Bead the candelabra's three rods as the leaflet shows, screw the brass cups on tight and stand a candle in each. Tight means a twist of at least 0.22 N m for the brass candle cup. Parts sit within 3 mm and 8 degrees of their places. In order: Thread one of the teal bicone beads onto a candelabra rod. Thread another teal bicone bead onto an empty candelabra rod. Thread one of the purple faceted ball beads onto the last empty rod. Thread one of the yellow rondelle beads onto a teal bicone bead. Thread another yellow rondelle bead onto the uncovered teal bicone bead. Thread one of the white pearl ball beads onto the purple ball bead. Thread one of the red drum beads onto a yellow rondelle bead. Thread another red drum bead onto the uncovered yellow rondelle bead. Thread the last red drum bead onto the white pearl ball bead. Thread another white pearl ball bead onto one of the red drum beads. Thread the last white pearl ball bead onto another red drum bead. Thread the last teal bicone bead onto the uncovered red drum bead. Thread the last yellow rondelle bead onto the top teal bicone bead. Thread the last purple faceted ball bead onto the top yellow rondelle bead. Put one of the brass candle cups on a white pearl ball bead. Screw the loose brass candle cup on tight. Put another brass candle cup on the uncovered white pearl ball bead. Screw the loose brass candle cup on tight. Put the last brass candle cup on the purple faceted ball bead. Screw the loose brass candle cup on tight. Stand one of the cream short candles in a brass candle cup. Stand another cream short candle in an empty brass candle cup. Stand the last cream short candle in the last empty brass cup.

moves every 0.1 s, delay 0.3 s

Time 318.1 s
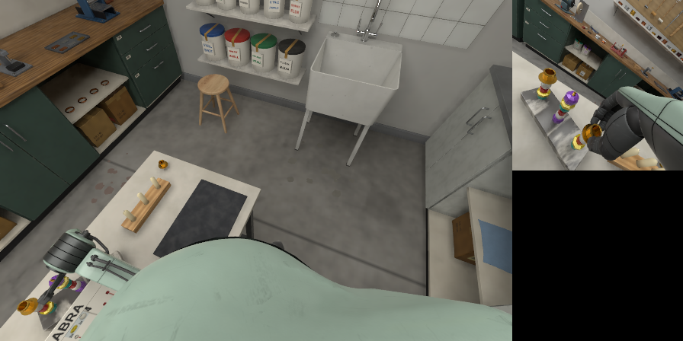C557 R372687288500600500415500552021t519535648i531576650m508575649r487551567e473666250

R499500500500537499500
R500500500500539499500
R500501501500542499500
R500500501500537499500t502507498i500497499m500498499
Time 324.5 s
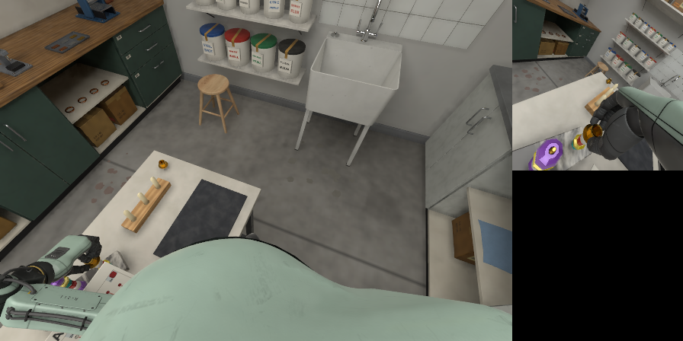C557 R372687288500600500512500599023t519534649i531576650m508577649r487551567e453659246

Rt500495499i500506500m500506500r500499502
Rt500494499r500499506
Rt500496500i500504500r500497508
Rt500499500r500498508
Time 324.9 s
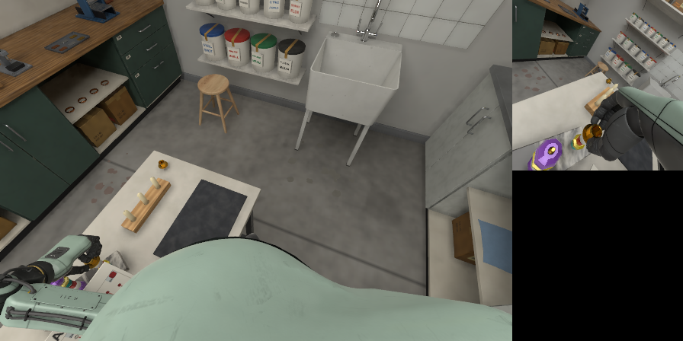C557 R372687288500600500512500599027t519532649i531579650m508579649r487551567e453659246

R500500500500499500500m500501500r500499506
R500500500500485500500
R500500500500467500500r500500502
R502500500500460501500
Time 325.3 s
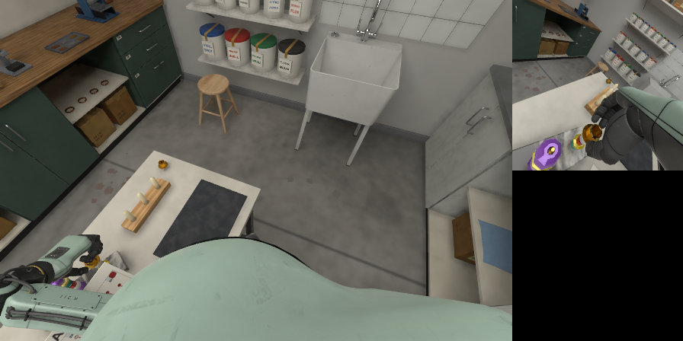C557 R372687288500600500511500599036t519528648i531584650m508583649r487548577e452659246

R502499500500460501500
R501499500500461501500
R500500500500462501500
R500501500500464501500
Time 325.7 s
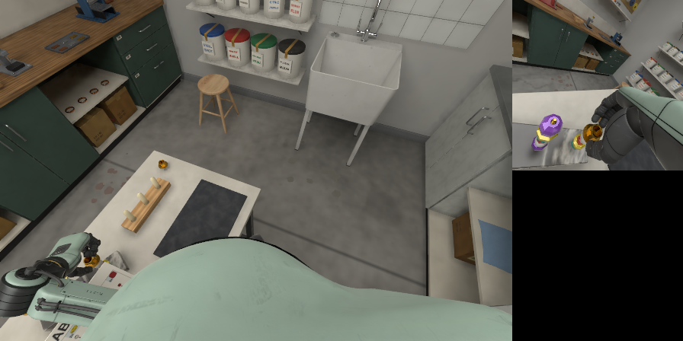C557 R372687288500600500464500593037t519528648i531584650m508584649r487548580e462663247

R500500500500465501500
R500499501500465501500
R501500501499466501500
R500500500499466500500
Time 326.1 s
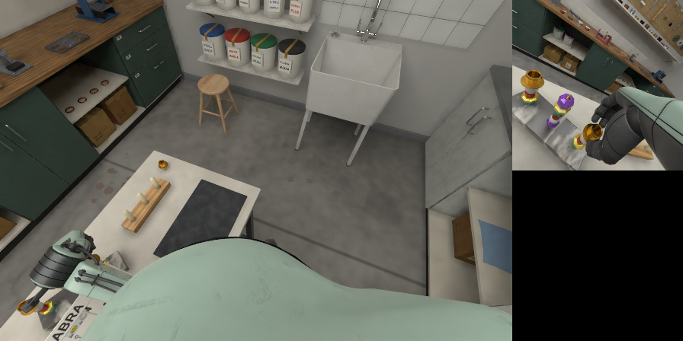C557 R372687288501600500419500559037t519528648i531584650m508584649r487548580e472666248

R500500500500465500500
R500499501500463500500
R500499501499463500500
R500500501499462500500
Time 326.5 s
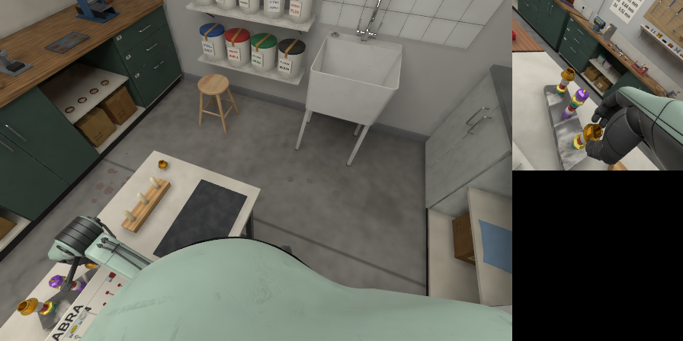C557 R371687288500600501400500510037t519528648i531584650m508584649r487548580e472665253

R500500500499459500500
R500499500499458500500t500502500i500497500m500498500
R499499500499456500500t500506500i500494500m500494500
R500500500499459499500t500509500i500491500m500491500
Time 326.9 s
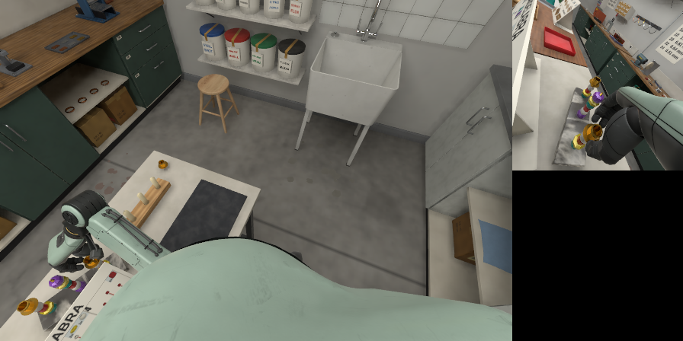C557 R372687288500600501416500445037t519528648i531584650m508584649r487548580e461660264

R500499500500476499500t500509500i500495500m500496500
R500499500t500499500i500495500m500496500
Rt500501499i499498499m500499499
Rt500505499i499497499m500498499r500500498
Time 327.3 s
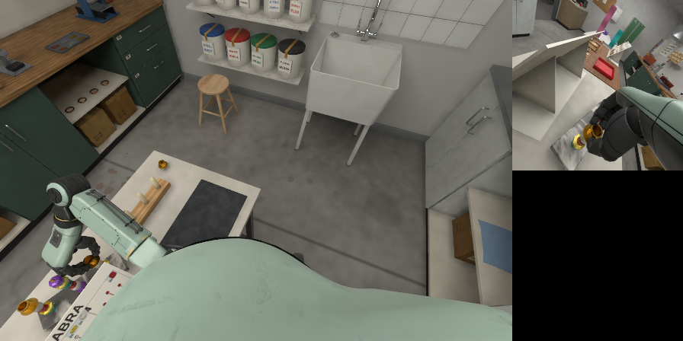C557 R372687288500600500455500411024t519534648i531577650m508577650r487548580e451653271

Rt500510497i499496498m500497498r500500496
R500499500499505500500t500506498i500497499m500498499
R500499500500521500500t500506498i500496499m500497499r500500496
R501499500500537500500t500506499r500500497
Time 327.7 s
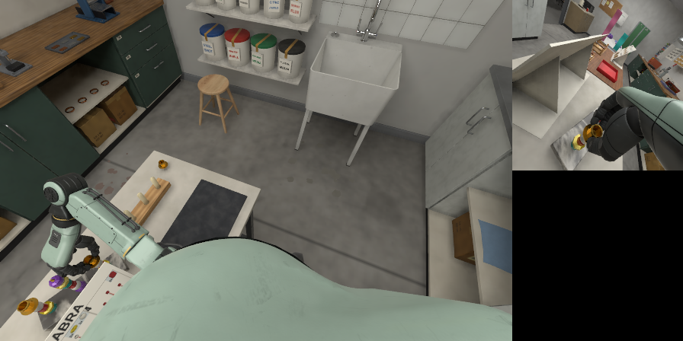C557 R372687288500600500457500410023t520534648i531576650m508576649r487548578e449652272

R501499499500543500500t501507499m500497499r500500497
R501499500500542500500t502508499i499495499m500496499r500501497
R500500500500541501500t502509498r500501497
R500500500501539501500r500501497
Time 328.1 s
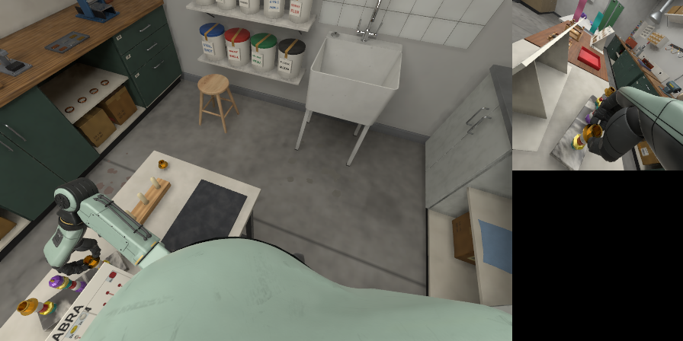C557 R372687288501600500425500433022t518535648i531576650m508576649r487548574e456657268

R501500500501537500500r500501497
R500500499501536500500
R500500500501535500500
R500500500500535500500t503508498r500502499
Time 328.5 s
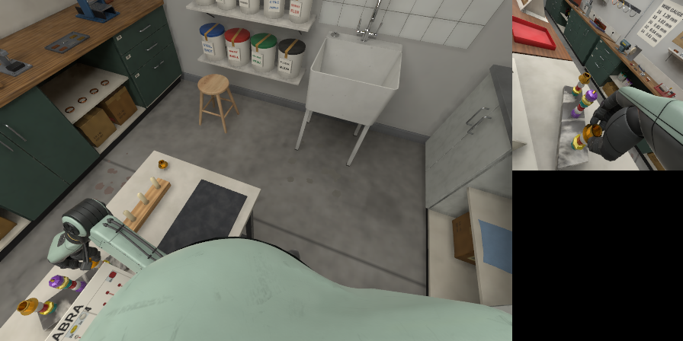C557 R372687288500600499401500489021t519535648i531575650m508576649r487550570e468664258

R500500500500534500500
R500500500501534500500
R500500500501534499500
R500500500500535499500
